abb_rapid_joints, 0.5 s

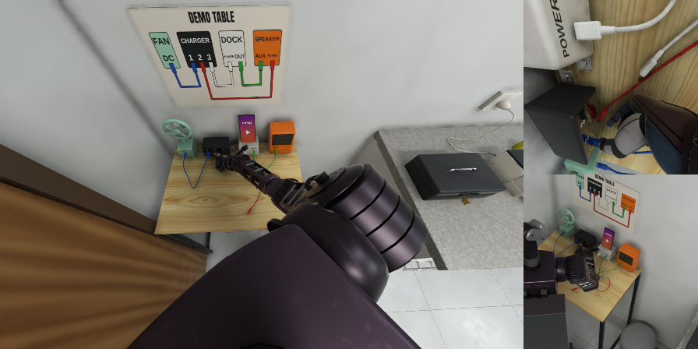R joints 18 15 -10 58 -138 26 -26, 599 -213 885, 98 19 -4, -5 7 -100, 11, tips 12 23 104, 12 58 106, 5 37 62, -8 34 56, -18 33 50. Torso joints 856. Base. Head -42 60. Camera 97 -46 1560, 37 -33 -87, -67 -74 0
MoveAbsJ [17.5,14.5,-10.1,58.0,-137.9,26.4,-25.6], vmax, fine, tool0;
g_MoveTo 11.5;
Set_thumb [12.5,23.4,104.1];
Set_index [12.0,58.1,105.9];
Set_middle [5.3,36.9,62.0];
Set_ring [-8.3,33.8,55.6];
Set_little [-18.3,32.9,49.8];
Set_torso [855.8];
Set_base [0.0,0.0,0.0];
Set_head [-42.5,60.3];

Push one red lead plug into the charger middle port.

MoveAbsJ [13.8,15.2,-9.0,63.3,-139.4,27.5,-24.0], vmax, fine, tool0;
g_MoveTo 14.4;
Set_thumb [12.6,22.7,104.1];
Set_index [10.8,62.4,105.2];
Set_middle [5.2,37.1,62.4];
Set_little [-18.2,32.8,49.9];
Set_base [0.1,0.2,0.0];
Set_head [-42.3,60.2];
